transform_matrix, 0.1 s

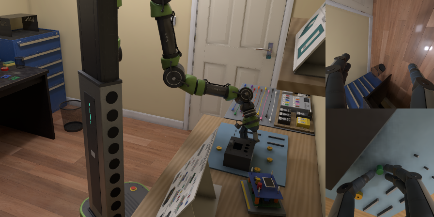R 397 -544 880, 10 2 -99, 20 98 4, 21, tips 0 -19 146, 12 18 147, -12 18 147. L 217 647 917, 54 41 -74, -62 -40 -67, 126, tips 0 75 145, 12 -74 147, -12 -74 147. Base. Camera -723 -1295 1620, 56 72 -41, 80 -60 3
right matrix: -0.976 0.195 0.100 0.397 0.199 0.980 0.023 -0.544 -0.093 0.043 -0.995 0.880; gripper: 0.021; thumb: 0.000 -0.019 0.146; index: 0.012 0.018 0.147; middle: -0.012 0.018 0.147
left matrix: 0.569 -0.624 0.536 0.217 -0.822 -0.398 0.408 0.647 -0.042 -0.673 -0.739 0.917; gripper: 0.126; thumb: 0.000 0.075 0.145; index: 0.012 -0.074 0.147; middle: -0.012 -0.074 0.147
base: 0.000 0.000 0.000

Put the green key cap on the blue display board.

right matrix: -0.976 0.195 0.100 0.397 0.199 0.980 0.023 -0.544 -0.093 0.042 -0.995 0.880; gripper: 0.012; thumb: 0.000 -0.014 0.146; index: 0.012 0.014 0.147; middle: -0.012 0.014 0.147
left matrix: 0.569 -0.624 0.536 0.217 -0.822 -0.398 0.408 0.647 -0.041 -0.673 -0.739 0.917
